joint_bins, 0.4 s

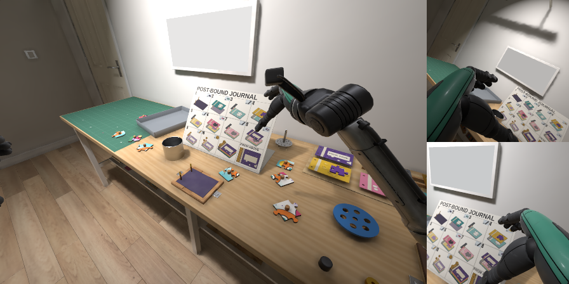R joints 65 25 -33 112 14 -71 67, 659 -64 282, 57 45 -69, 82 -28 50, 96, tips 15 -12 123, 21 106 124, 4 106 125, -13 107 122, -28 104 102. L joints -10 12 70 140 104 -56 26, 364 393 286, 69 -71 -14, -69 -60 -41, 96, tips 15 12 123, 21 -106 124, 4 -106 125, -13 -107 122, -28 -104 102. Torso joints 150. Base. Head 8 17. Camera 207 13 451, 84 13 -52, 13 -99 -3

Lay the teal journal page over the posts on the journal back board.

172 199 85 89 184 134 84 255 128 128 128 128 128 128 128 128 128 128 128 128 128 128 128 128 128 128 128 128 128 128 255 128 128 128 128 128 128 128 128 128 128 128 128 128 128 128 128 128 128 128 128 128
